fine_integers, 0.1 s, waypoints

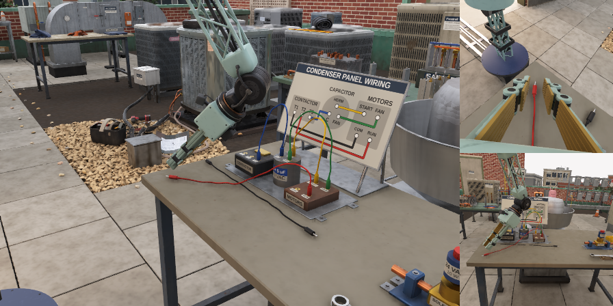R 615 -311 71, -39 58 -72, 83 56 0, 32. Base. Camera 105 -1343 535, 52 77 -36, 83 -56 -1
61482,-31062,7147,-11344,-21371,-4595,3181,0,0,0

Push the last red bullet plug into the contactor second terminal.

61465,-30995,5255,-11305,-21429,-4532,2579,-43,5,-4
